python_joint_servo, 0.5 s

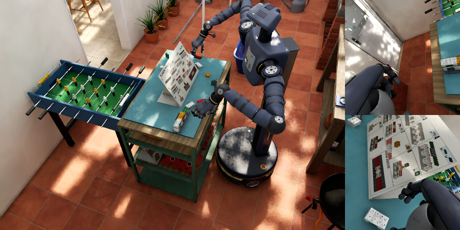R joints 74 108 -102 112 111 -30 -40, 350 -484 1020, 0 1 -100, 90 43 0, 57, tips 15 11 124, 24 83 126, 7 83 126, -10 40 66, -21 39 59. L joints 74 76 -64 128 65 -77 52, 476 300 1184, 0 0 -100, -100 0 0, 35, tips 15 -12 111, 15 -81 112, 6 -43 74, -10 -40 66, -21 -39 59. Torso joints 840. Base. Camera 702 1341 2437, -3 -65 -76, -99 13 -7
right.servo_j([1.285, 1.890, -1.783, 1.950, 1.929, -0.521, -0.696])
right.gripper.move(0.057)
right.move_thumb(0.015, 0.011, 0.124)
right.move_index(0.024, 0.083, 0.126)
right.move_middle(0.007, 0.083, 0.126)
right.move_ring(-0.010, 0.040, 0.066)
right.move_little(-0.021, 0.039, 0.059)
left.servo_j([1.293, 1.325, -1.123, 2.230, 1.127, -1.345, 0.910])
left.gripper.move(0.035)
left.move_thumb(0.015, -0.012, 0.111)
left.move_index(0.015, -0.081, 0.112)
left.move_middle(0.006, -0.043, 0.074)
left.move_ring(-0.010, -0.040, 0.066)
left.move_little(-0.021, -0.039, 0.059)
torso.move(0.840)
base.move(0.000, 0.000, 0.000)

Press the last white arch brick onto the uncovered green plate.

right.servo_j([1.310, 1.741, -2.052, 1.824, 2.098, -0.287, -0.924])
right.move_middle(0.007, 0.083, 0.125)
right.move_little(-0.021, 0.040, 0.059)
left.servo_j([1.296, 1.325, -1.121, 2.230, 1.130, -1.348, 0.909])
left.gripper.move(0.036)
left.move_middle(0.006, -0.043, 0.073)
left.move_little(-0.021, -0.039, 0.060)
torso.move(0.839)
